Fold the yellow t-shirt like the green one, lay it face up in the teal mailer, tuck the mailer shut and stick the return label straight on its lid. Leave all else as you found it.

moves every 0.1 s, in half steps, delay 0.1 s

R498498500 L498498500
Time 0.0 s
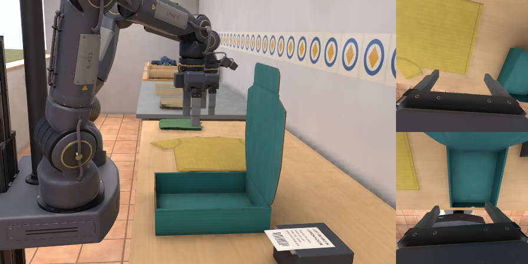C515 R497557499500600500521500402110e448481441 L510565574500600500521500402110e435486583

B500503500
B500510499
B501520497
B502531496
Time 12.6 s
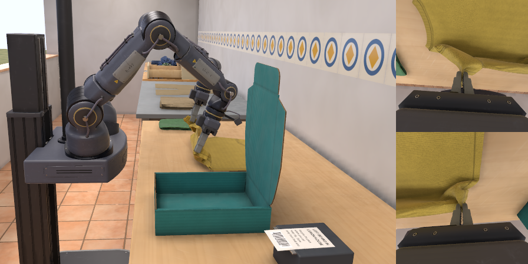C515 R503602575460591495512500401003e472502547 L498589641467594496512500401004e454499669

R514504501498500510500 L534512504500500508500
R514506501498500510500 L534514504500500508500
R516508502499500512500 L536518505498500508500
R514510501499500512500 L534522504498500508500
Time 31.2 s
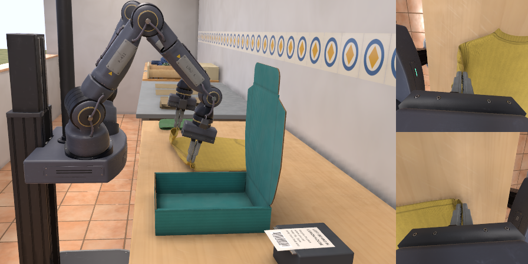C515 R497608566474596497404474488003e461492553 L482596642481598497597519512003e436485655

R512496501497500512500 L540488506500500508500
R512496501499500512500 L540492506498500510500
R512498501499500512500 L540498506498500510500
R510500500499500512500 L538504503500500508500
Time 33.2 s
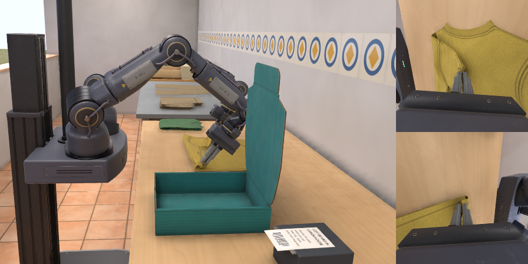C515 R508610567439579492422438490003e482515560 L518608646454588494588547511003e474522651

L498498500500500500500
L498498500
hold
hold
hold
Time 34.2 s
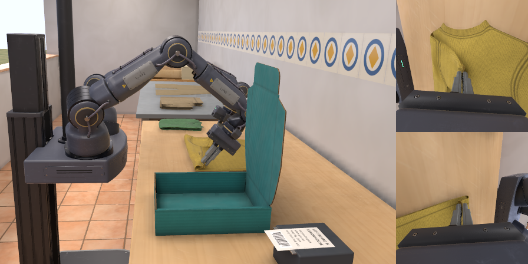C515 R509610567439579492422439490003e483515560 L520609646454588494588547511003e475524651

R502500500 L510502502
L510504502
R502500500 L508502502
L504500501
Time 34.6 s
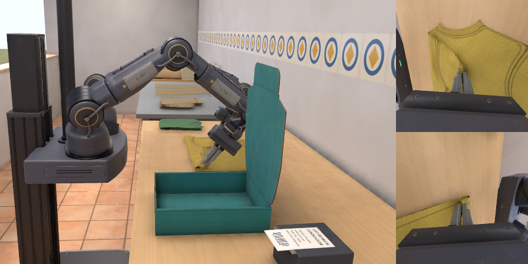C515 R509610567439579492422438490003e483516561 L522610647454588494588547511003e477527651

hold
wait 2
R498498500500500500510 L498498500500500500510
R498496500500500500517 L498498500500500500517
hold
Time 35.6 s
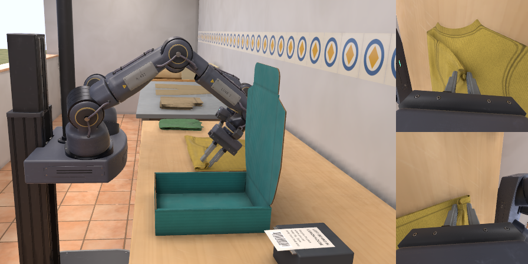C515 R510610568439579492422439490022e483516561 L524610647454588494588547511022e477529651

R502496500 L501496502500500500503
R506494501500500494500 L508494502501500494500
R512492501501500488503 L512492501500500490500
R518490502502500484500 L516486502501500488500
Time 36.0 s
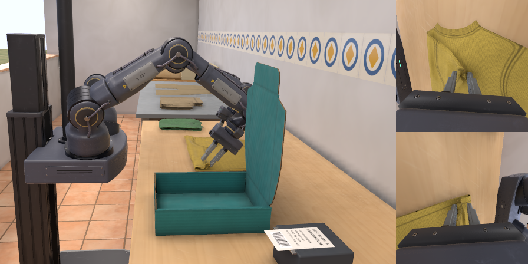C515 R511609568440580492421440490023e483516561 L525609647455589495588546511025e477529651

R524488504502500484500 L518484502501500488503
R528486505502500484500 L522482503501500486500
R530484503502500484500 L522482503501500486500
R530482503503500480500 L520482503502500484500
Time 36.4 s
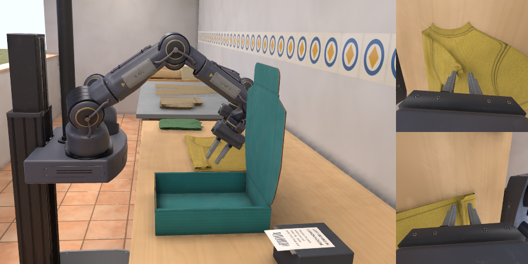C515 R517607568451587494414451489026e480512560 L530605648464593495593536511028e476525651

R530480503502500476503 L518478502502500482500
R532478504502500474500 L516476502502500482500
R534476504504500474500 L516476502502500482500
R538472505504500474500 L517472504502500482500
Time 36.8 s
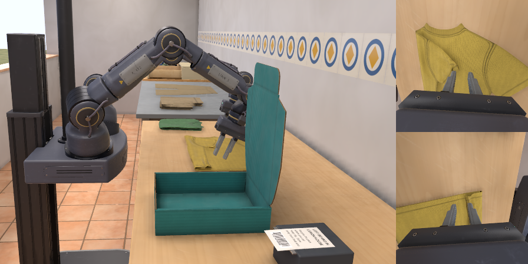C515 R523603569464593495407464488030e477508559 L533602648475597497596526512028e473520651

R540470506502500474500 L516470502503500480503
R544468507502500474500 L514468501503500480500
R542468506504500476500 L514468501502500482500
R528478505502500484500 L510478502
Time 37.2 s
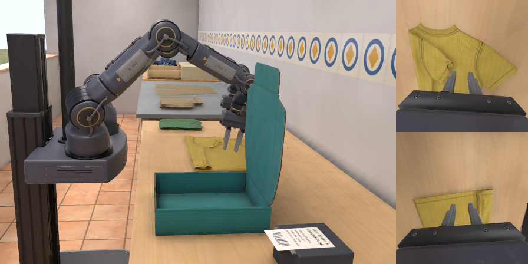C515 R533596570485599498402485488029e472502558 L538595649490600499599510512031e468512650

hold
hold
hold
L496498499500500498500
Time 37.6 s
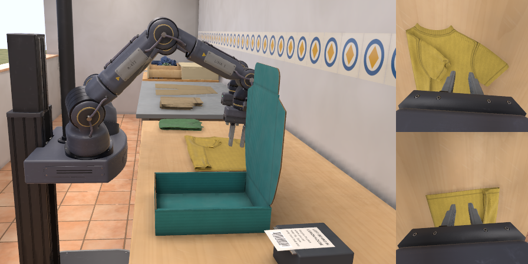C515 R536595571489599498401489488029e472502558 L539594649493600499599507512031e468512650

hold
hold
R498498500
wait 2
R498490500e503494495 L498490501e504498501
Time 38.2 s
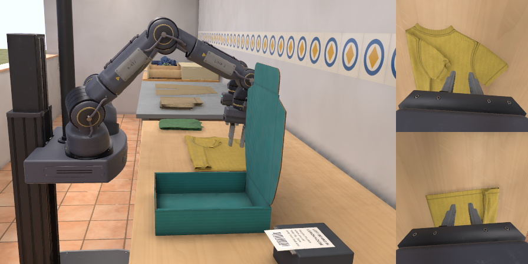C515 R536595571489599498401489488029e472502558 L539593649493600499599507512031e467511650

R498476500e503482495 L498478501e504484501
R498462500e502468499 L498462500e504470501
R498452501e502460500 L498452500e502462500
R498444501e500456500 L498444500e502458500
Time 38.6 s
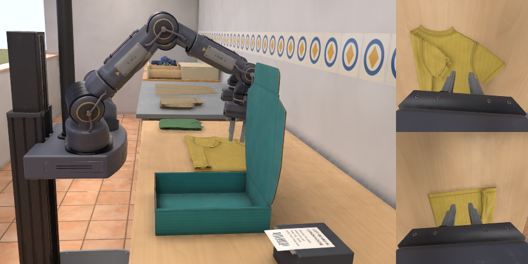C515 R536589571489599498401489488029e472498557 L539588649493600499599507512031e467507650

R498452501e502460500 L498452500e502462500
R498456500e502460500 L498456500e504464499
R498460500e504462501 L498460501e504464499
R498458500e504460501 L498458501e504462501
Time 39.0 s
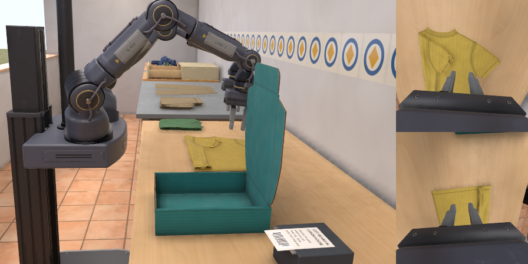C515 R536578571489599498401489488029e471486557 L539576649493600499599507512031e467495650

R498458501e504460501 L498458500e504462501
R498456501e504460501 L498456500e504462501
R498456500e503460503 L498456500e504462499
R498464500e505462503 L498464501e504464499
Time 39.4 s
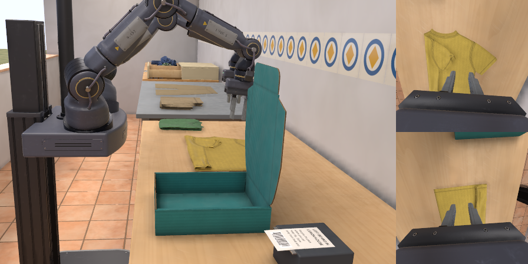C515 R536570571489599498401489488029e472479557 L539568649493600499599507512031e467488651

R498480500e506474501 L496478501e506476500
hold
L498498500
hold
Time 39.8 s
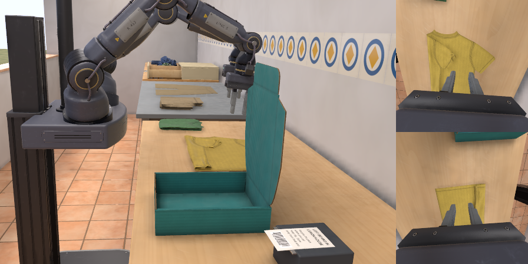C515 R536566571489599498401489488029e472473557 L539565649493600499599507512031e468482650

hold
hold
B508500500
B522500500
B535500500
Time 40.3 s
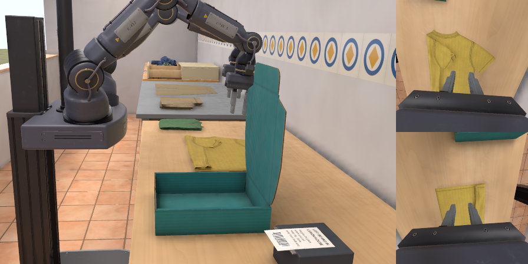C515 R537565571490599499401490488029e476473558 L540564649494600499599506512031e471482651

B542500500
B540500500
B530500500
B514500500
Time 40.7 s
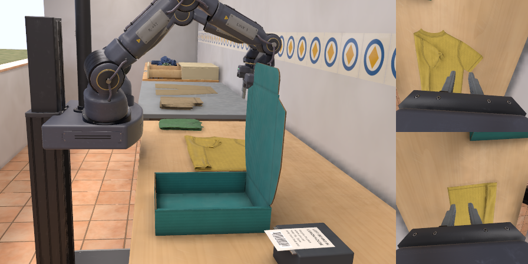C515 R553567573489599498401489488029e490473559 L557565651493600499599507512031e485483653

hold
R492494500
hold
hold
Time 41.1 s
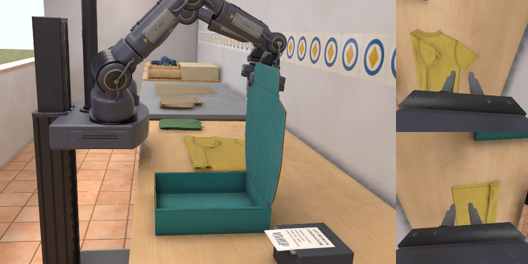C515 R555565573490599498401490488029e492473560 L559564651494600499599506512031e488482653

hold
hold
hold
hold
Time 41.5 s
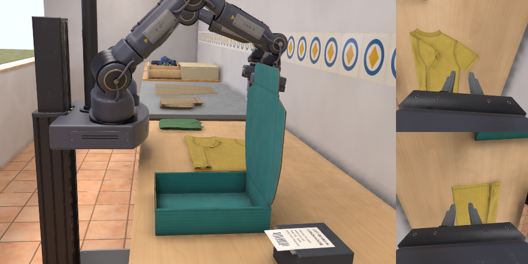C515 R556566573489599498401489488029e493473560 L559565651493600499599507512031e488482653

hold
R504528501501500496500 L514530503500500498500
R508558500501500494500 L530560505501500496500
R510570500500500494500 L538576505501500496500
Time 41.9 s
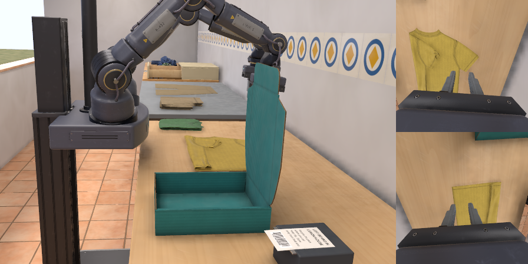C515 R557568573490600499401490488029e493474560 L560567651494600500599506512031e489484653

R510566500500500492500 L536570505500500494500
R508560500502500492500 L530564505
R506558500502500492500 L526560504500500494500
R506554500500500492500 L522556503
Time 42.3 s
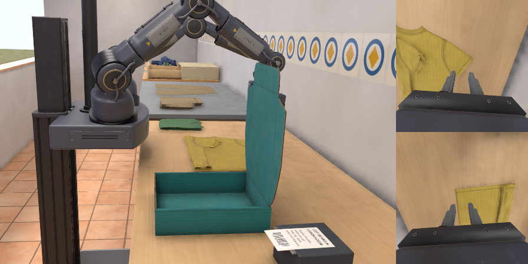C515 R559583573495600499401495488029e498479561 L568582653497600500599503512031e496496653

R504550499500500492500 L516550502501500494500
R504546501 L512548501
R504542501 L508544502
R504542501 L508544502
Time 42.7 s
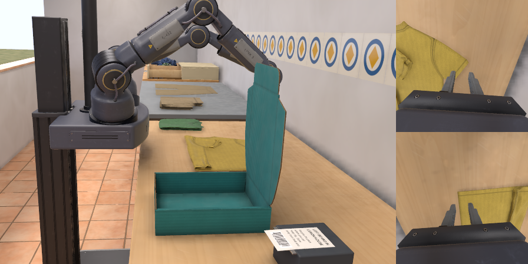C515 R561595573500600500401500488029e503485563 L573595653500600500599500512031e501507653

R504538501 L508540502
R502536500 L504536501
R502534500 L502534500
R500530500 L502530500
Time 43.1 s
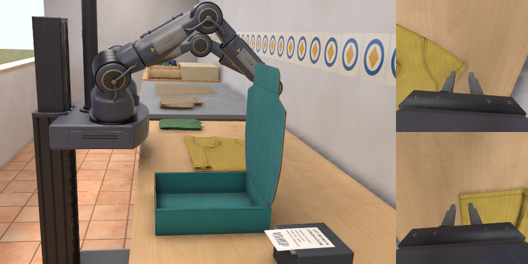C515 R562604573500600500401500488029e506491564 L575604653500600500599500512031e503514653

R500528502 L500526500
R500516502 L498514500
L498504500
hold
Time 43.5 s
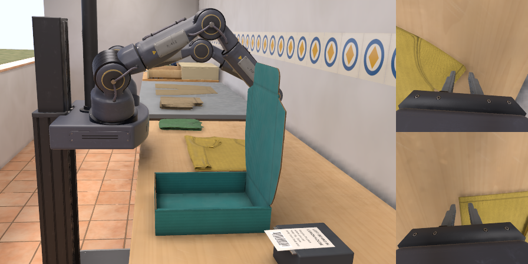C515 R562609574500600500401500488029e507494564 L575609653500600500599500512031e503518653

hold
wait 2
R498508500 L498508501
R496516501 L497516503
R498518501 L495520503
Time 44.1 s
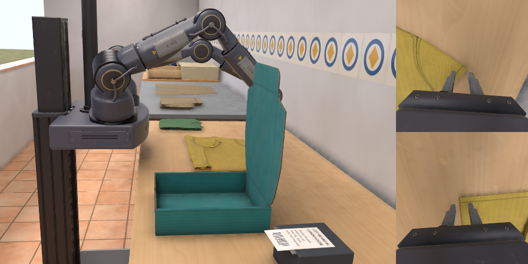C515 R562610574500600500401500488029e508495564 L575610653500600500599500512031e503519653

R498516501 L495516503
R498514500 L496512501
R498510500 L498510500
R498506501 L498506500
